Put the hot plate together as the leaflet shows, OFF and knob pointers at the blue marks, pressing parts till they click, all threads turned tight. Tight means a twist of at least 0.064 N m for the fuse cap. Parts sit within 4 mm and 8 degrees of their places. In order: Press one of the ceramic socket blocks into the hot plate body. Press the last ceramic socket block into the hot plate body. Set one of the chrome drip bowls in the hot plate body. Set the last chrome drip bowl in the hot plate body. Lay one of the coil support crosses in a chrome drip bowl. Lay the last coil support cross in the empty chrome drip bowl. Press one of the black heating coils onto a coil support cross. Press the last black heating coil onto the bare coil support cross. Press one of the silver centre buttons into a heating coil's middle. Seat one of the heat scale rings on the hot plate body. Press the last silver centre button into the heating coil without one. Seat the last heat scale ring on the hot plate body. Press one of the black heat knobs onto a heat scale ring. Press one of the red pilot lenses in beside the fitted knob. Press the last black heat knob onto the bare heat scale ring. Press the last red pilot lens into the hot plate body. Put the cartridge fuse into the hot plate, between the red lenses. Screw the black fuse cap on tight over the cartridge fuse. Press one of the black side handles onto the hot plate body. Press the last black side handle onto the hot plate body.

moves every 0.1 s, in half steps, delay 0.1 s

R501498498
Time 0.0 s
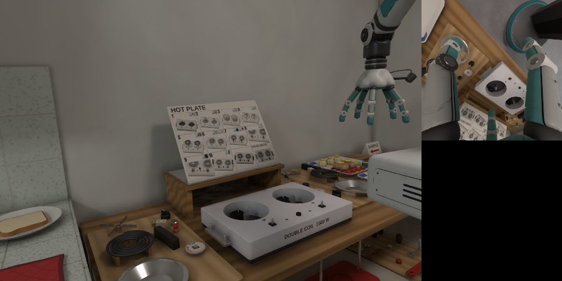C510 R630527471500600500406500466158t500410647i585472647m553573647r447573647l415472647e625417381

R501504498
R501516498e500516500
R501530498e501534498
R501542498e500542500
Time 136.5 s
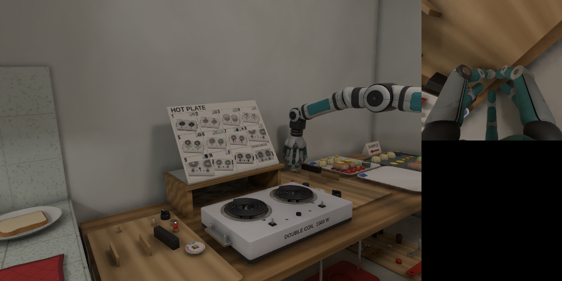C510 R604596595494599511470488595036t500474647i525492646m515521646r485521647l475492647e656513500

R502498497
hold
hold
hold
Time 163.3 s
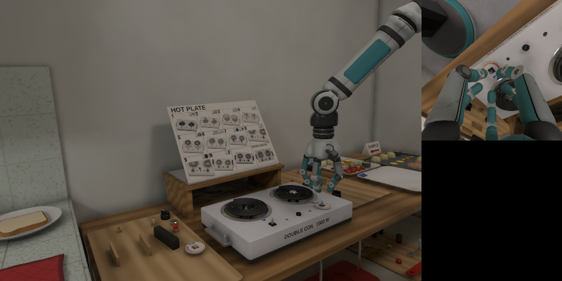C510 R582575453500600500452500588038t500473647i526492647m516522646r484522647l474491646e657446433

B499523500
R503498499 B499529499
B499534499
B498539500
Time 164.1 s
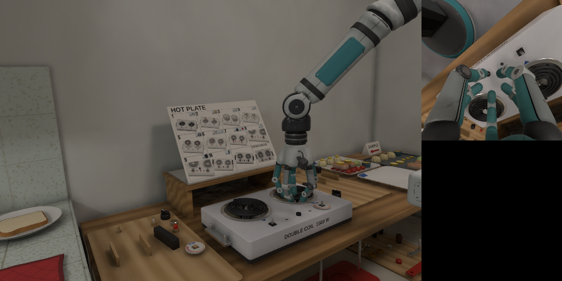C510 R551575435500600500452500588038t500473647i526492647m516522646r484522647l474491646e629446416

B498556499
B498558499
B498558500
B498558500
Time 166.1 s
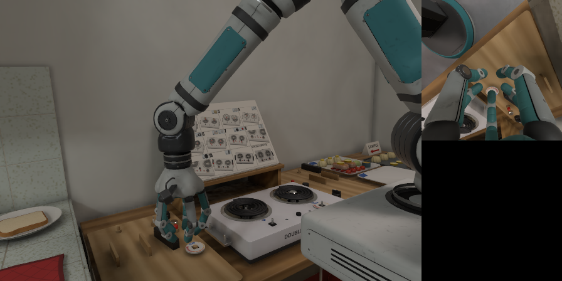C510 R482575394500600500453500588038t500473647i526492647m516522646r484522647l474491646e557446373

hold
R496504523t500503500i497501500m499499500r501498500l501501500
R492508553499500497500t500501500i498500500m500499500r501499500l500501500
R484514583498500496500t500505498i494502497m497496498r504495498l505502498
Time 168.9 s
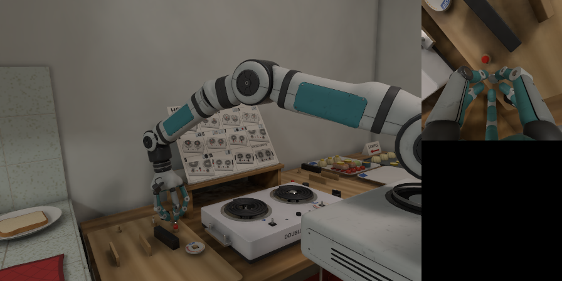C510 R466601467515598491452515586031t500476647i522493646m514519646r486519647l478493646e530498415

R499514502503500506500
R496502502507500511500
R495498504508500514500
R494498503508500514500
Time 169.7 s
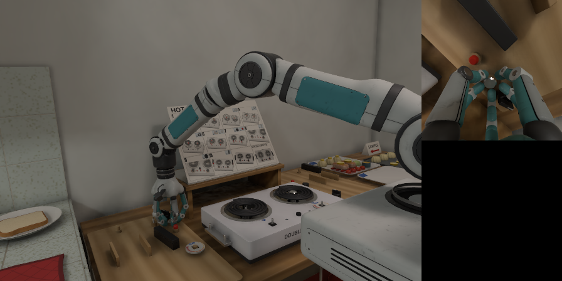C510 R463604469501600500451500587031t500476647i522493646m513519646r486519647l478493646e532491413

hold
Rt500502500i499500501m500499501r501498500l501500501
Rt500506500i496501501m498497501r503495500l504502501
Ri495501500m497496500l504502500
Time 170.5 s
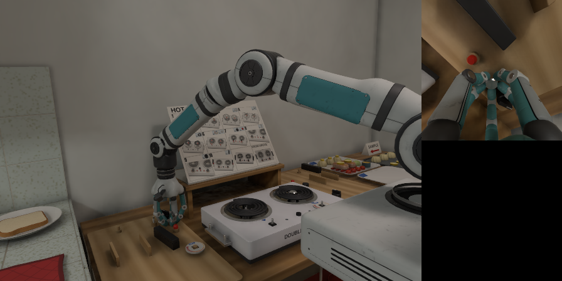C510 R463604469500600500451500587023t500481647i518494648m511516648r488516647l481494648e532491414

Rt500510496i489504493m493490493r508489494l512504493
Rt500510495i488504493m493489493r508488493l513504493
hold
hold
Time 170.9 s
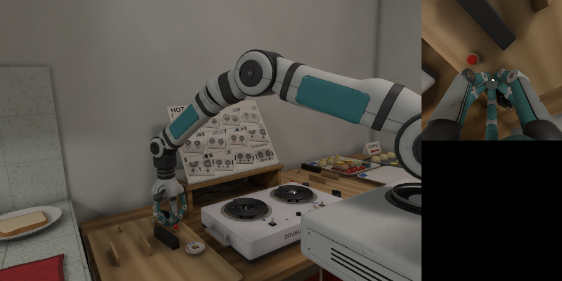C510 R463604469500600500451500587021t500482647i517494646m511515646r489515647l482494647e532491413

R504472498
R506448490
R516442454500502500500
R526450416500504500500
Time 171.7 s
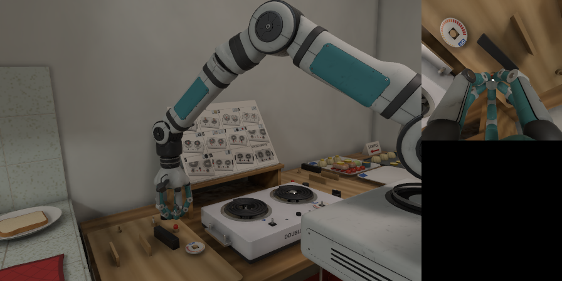C510 R473588447500600501454499589020t500482646i517494646m511515646r489515647l482494647e544463398

R614470495498506499500
R618474516498506499500
R617478529
R614480534498504499500
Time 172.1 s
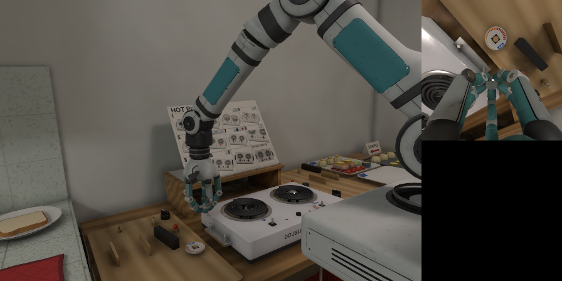C510 R501582447499600500458500591020t500482646i517494646m511515646r489515647l482494647e559452396

R608484533501504498500
R597490529501504498500
R572500524
R548510517
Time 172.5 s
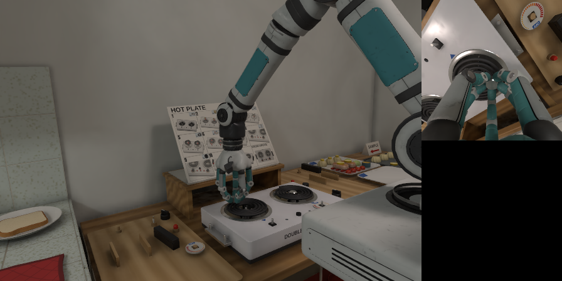C510 R520580453499600500460500592020t500482646i517494646m511515646r489515647l482494647e569448396

R525516508
R511514502t500509496i489505494r507488493l513504493
R503508499
hold
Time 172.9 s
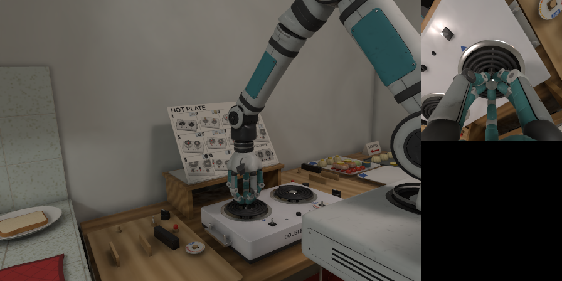C510 R525583455500600500460500592020t500482647i517494646m511515646r489515647l482494647e569448398

hold
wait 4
R503500499
R504502500
R504504500
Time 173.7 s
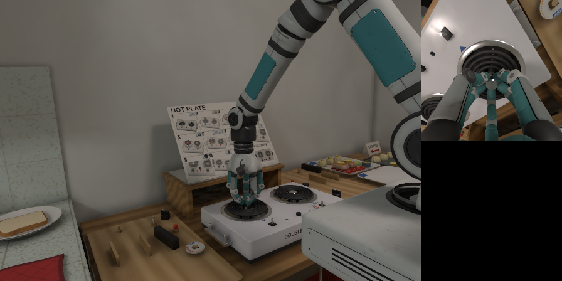C510 R525584455500600500460500592020t500482647i517495646m511515646r489515647l482494647e569449398

R504506500
R503506499
R503506499
hold
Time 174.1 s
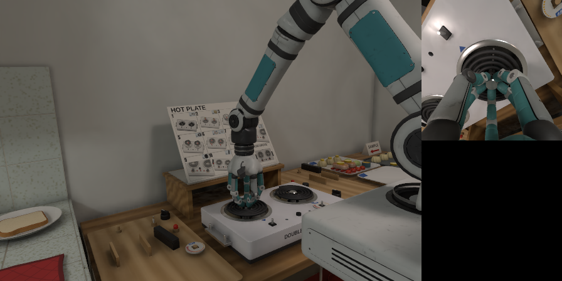C510 R525585455500600500460500592020t500482647i517495646m511515646r489515647l482494647e568449399

R502500501
hold
hold
Rt500505498i495502498m497495498r504494497l507502497
Rt500499500i499500500m500499500r500499500l501500500
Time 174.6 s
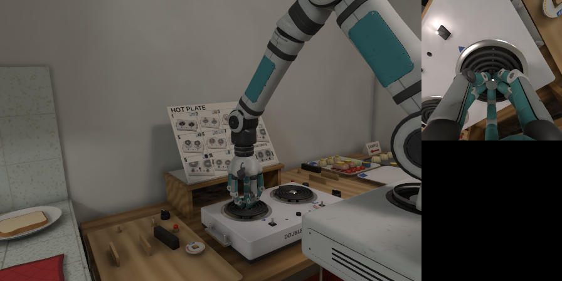C510 R525585455500600500460500592021t500482647i517494647m511515647r489515647l482494647e568449399

Ri501500500m500501500r500501500l499500500
Rt500499500r499500500
Ri501500499m500501499r499501499l499500499
Rt500499500m501501500r499501500l499500500
Rt500495500i504499500m503503500r497504500l496499500
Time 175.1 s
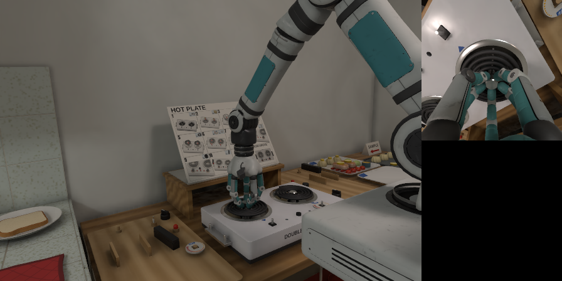C510 R525585455500600500460500592024t500481647i519494646m512517646r488517647l480494647e568449399

Ri503499500
Rt500495500m501502500r497504500
Rt500496500m500500499
Rm499499500r499501500
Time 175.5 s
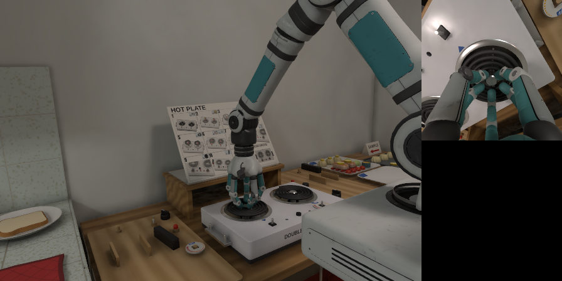C510 R525586455500600500460500592032t500476647i522493646m514519647r486520647l477493647e568449399

Rr500499500
Rt500501500m500500501l500499500
Rt500503499i497501499m499498499r502497499l504501499
Rt500506497i492502496m496494496r505494496l509502496
Rt500501500i501500500m501501500r501500500l500499500
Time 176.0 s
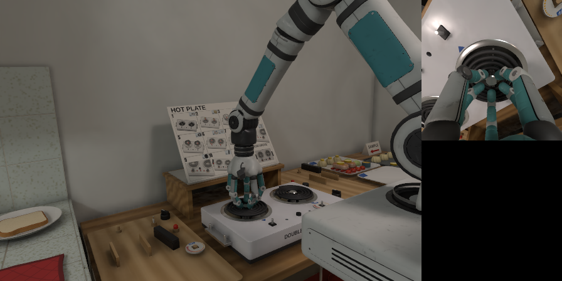C510 R525586455500600500460500592025t500478645i517494644m511515645r488516645l482494645e568449399

Rl497499501
Rr498503502
hold
Rl500500501
R503496499t500503500i497501500m498497500r502497500l503501500
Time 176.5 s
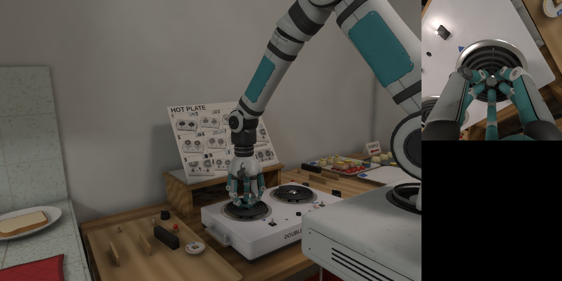C510 R525586455500600500460500592030t500477646i522493646m514519646r487519646l478493646e568449399

R504494498t500507500i494502500m496494500r504494500l507502500
Rt500510500i491503500m494492500r506492500l510503499
Rt500504500i497501500m498498499r501498499l503501499
Rt500509495i486504493m491488492r508488492l514505492
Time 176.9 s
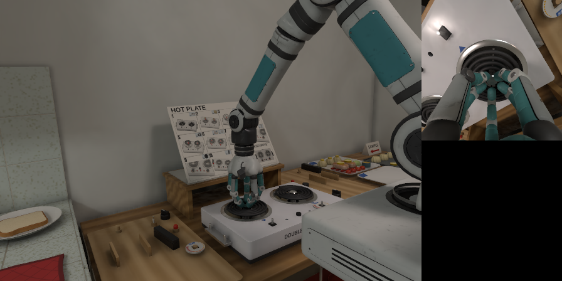C510 R525585455500600500460500592016t500484646i516495646m510513647r491513647l485495647e568449399

R503500499t500501500i499500500m499499500r501498500l501501500
R503504499t500502501i498500501m499499502l501500502
R503506499i500500503m501501503r500501503l499500503
R503508499t500502499i498501499m499498499r502498499l502501499
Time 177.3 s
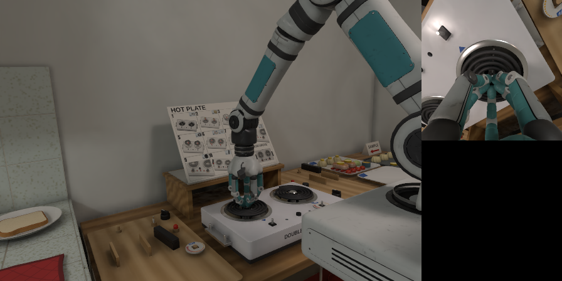C510 R525586455500600500460500592010t500487647i512496646m507510646r492511646l488496646e568449399

R501514498t500504497i494502496m497496496r504495496l506502496
R501514498
hold
Rt500499500i497501498m500500501r501498499l503502499
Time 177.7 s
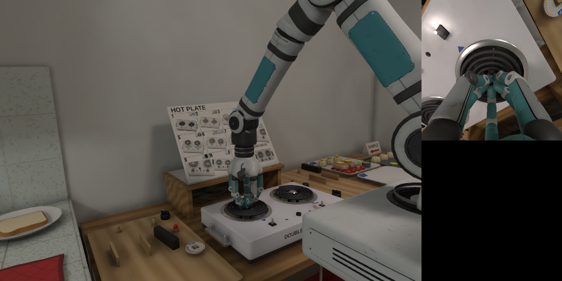C510 R525586455500600501460500592008t500488645i513495646m506508644r492510645l488495645e568450399

Rt500499500
hold
Rt500503499i494502497m498498498r503495497l506503497
R502512497
hold
Rt500500499i497501499m500501501r501498499l503502499
Rt500499500
hold
Rt500503499i494502497m498498498r503495497l506502497
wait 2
R501496498t500499500i497501498m500501500r502498498l503501498
R499472495t500497500i498501499m501502501r501499499l501501499
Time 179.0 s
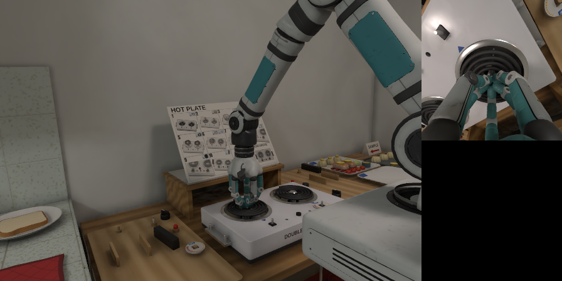C510 R525586455500600500460500592006t500489645i513496646m506507643r492511645l488496645e568450399

R475456479499504502500t500493502i505499501m505507503r497505502l494498502
R445458456499510502500i504499501m504506503r497504502l495499502
R423484441500512500500t500494501i506498501m505507502r496505501l494498501
R415512436500514500500t500493501i507498501m505507501r495506501l493498501
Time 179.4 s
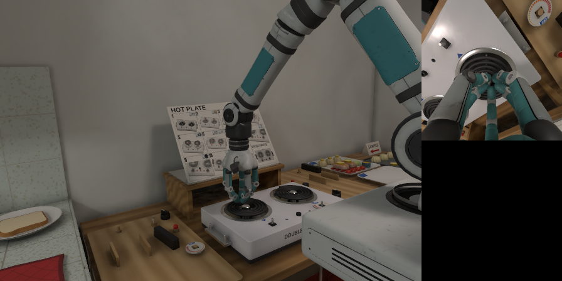C510 R514579447500600500466500594019t500482646i516495646m510514646r490514646l484495646e566447393

R413530435500516500500t500491500i509497500m506508500r494508500l490497500
R413534435499516502500t500490500i511496500m507509500r493509500l489496500
R423536438499512502500t500489500i512496500m507510500r493510500l488496500
R432536446499510502500t500489500i512496500m507510500r493510500l488496500
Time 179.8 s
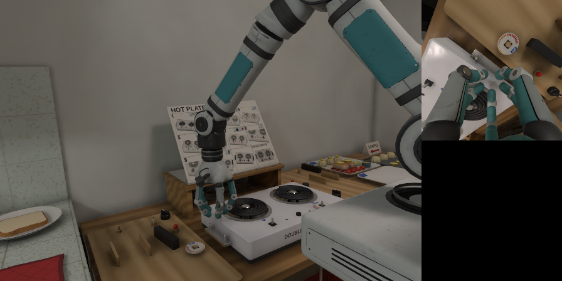C510 R496585434501600500476500597039t500472647i525492646m516522646r484522646l474492646e554452391

R450536459499508502500t500489500i512496500m507510500r493510500l488496500
R469534475
R486528487
R498520496
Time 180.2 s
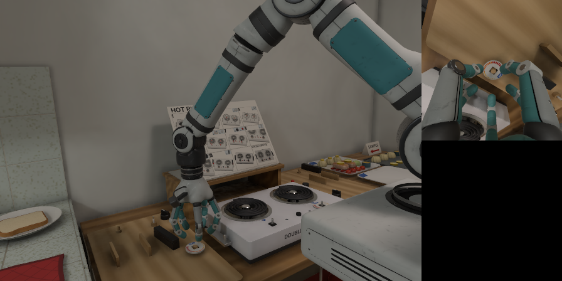C510 R486594427501600500480500598064t500460647i538488646m523532646r477532646l462488646e546457391

R503510499
hold
hold
hold
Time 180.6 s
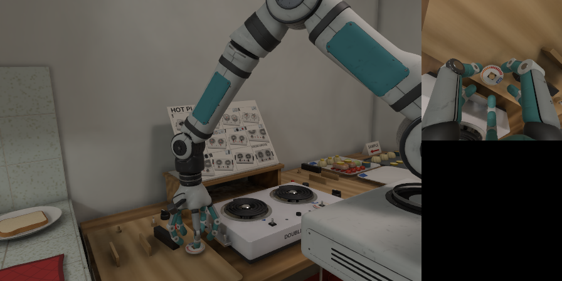C510 R486596426500600500480500598066t500459647i539487646m524533646r476533646l461487646e546458392

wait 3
R502518501
R502536501502502501500
R502538501
R503526499
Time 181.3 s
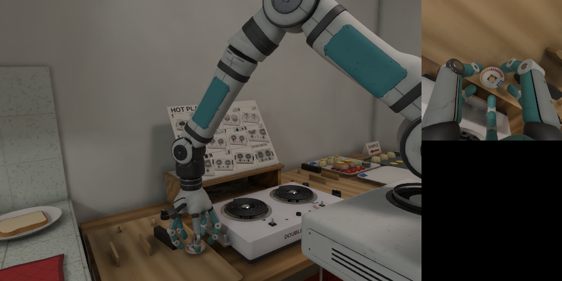C510 R486601427500600500481500598066t500459647i539487646m524533646r476533646l461487646e543461393

R503512499
hold
hold
Rt500502500i499500500m499499500r501499500l501500500
Rt500505500i496501500m498497500r503497500l504501500
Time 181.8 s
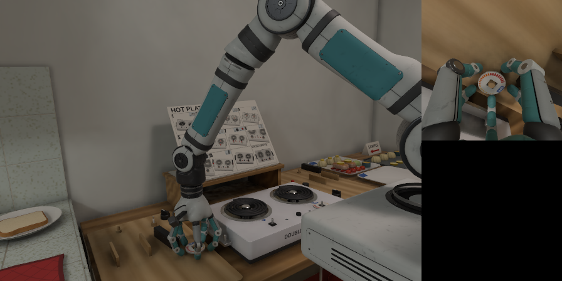C510 R486604427500600500481500598066t500459647i539487646m524533646r476533646l461487646e542462394

hold
Rt500505500i496502500m498497500r502497500l504501500
Rt500505500i496502500m498497500r502496500l504501500
Rt500505500i496501500m498497500r502496500l504502500
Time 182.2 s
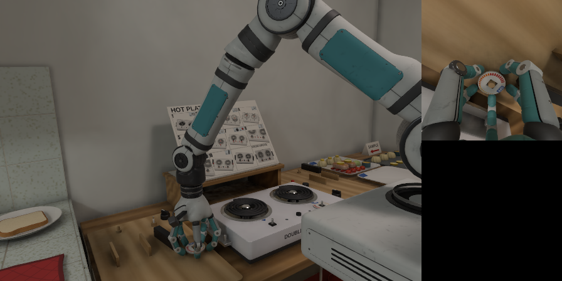C510 R486604427500600500481500598055t500466647i535489646m522530646r479529646l465488646e542462394

Rt500505500i496501500m498497500r502497500l504502500
Rt500501500i496501500m498497500r501499500l504502500
Ri496501500m500501500r500501500l504501500
Rt500502499i499500500m499499500r501499500l501500500
Rt500506498i496502498m497495498r504495498l504501498
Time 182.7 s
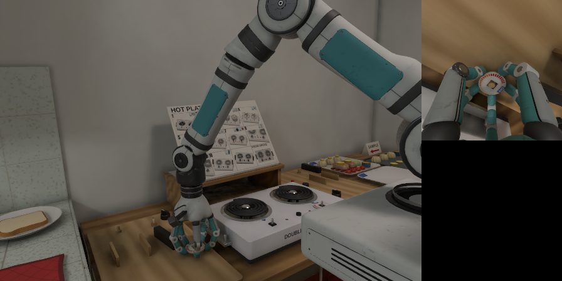C510 R486604427500600500481500598050t500469647i531490646m520528646r480527646l470490646e542462394

Rt500509497i491503496m494490496r507490496l509503496
Rt500510496i488504495m492489495r508489495l512504495
hold
Ri489504496l510503496
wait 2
R503476499
R504448500
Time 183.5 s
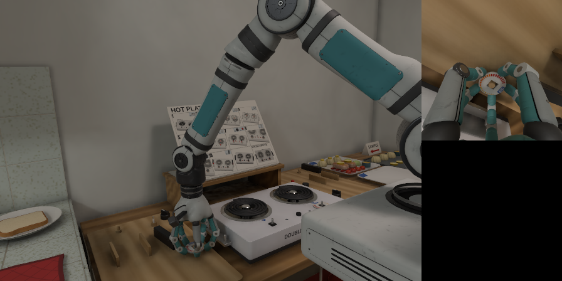C510 R486602427500600500481500598049t500470646i530490646m520528646r480527646l470491646e543461393

R519424499
R537412501
R565420503
R591440502
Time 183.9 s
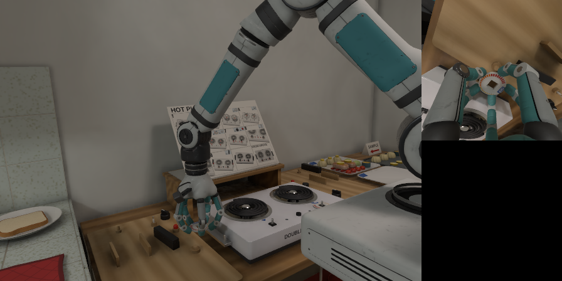C510 R497584427499600501481499598049t500470646i530490646m520528646r480527646l470491646e556450388

R606464504
R614482504
R615492505m494489496
R614496504
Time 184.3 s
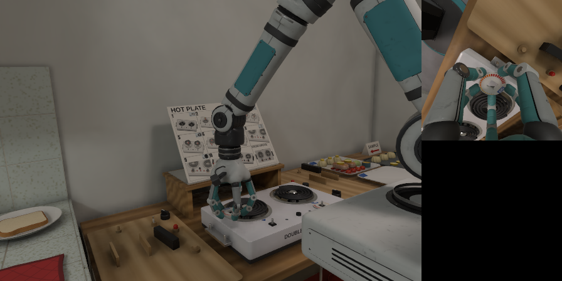C510 R518580428499600500481499598049t500470646i530490646m520528646r480527646l470491646e571442383

R605500503
R591504502
R565510503
R543518502
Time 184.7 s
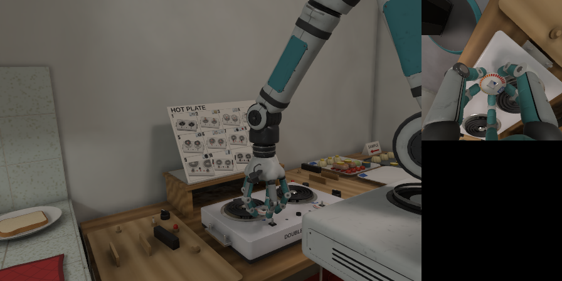C510 R537581429499600500481500598049t500470646i530490646m520528646r480527646l470491646e580440380

R521520500
R507516500
R502508501
hold
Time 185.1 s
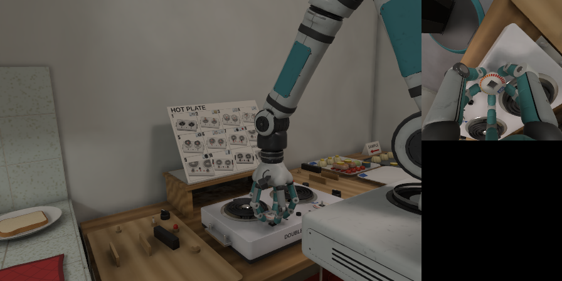C510 R540585429500600500481500598049t500470646i530490646m520528646r480527646l470491646e579440382

hold
R503498499
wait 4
R503500499
R504502498
R504504498500498500500
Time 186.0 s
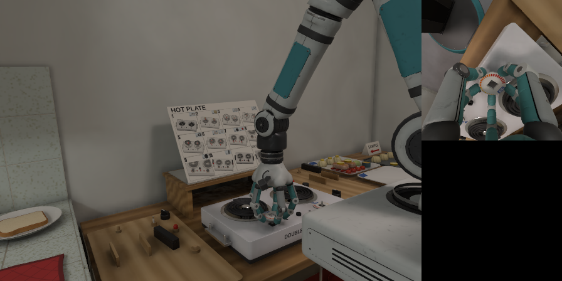C510 R540585429500600500481500598049t500470646i530490646m520528646r480527646l470491646e579440382

R504506498t500508497i489505496l509504497
R504508498502498501500
R504508498
R503508499
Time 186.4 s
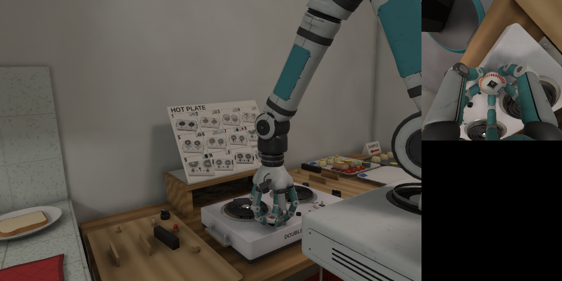C510 R540587429500600501479499598049t500470646i530490646m520528646r480527646l470491646e578441383

R503508499
R503508499
R503506499
R503504499
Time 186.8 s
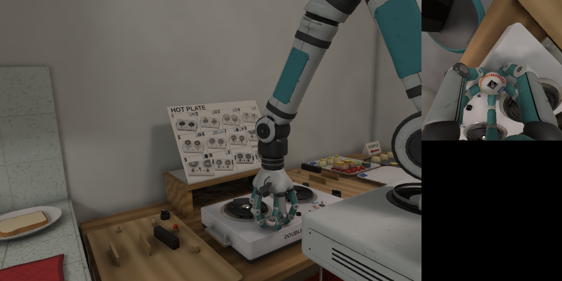C510 R540589429500600501479499598049t500470646i530490646m520528646r480527646l470491646e577441385

R503502499
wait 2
Rt500505498i493503497m496492497r505493497l507502497
Rt500501500i498501500m499498500r501498500l502501500
R503502499500500500500t500499500i501500500m500501500r500501500l499500500
hold
